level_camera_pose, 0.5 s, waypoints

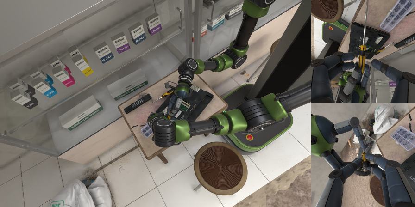R -60 733 331, -48 52 -71, -20 72 67, 0, tips 0 -7 144, 12 14 146, -12 6 145. L -80 748 310, 24 87 44, -87 0 48, 34, tips 0 26 130, 12 -25 131, -12 -25 131. Camera 1608, -16 87 46, 98 18 0
R485683333452552429480572567000t500500500i500500500m500500500 L480687327524587544413500548034t500500500i500500500m500500500

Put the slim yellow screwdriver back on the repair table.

Rt500505498i500491496 L481690329524587544412500548035
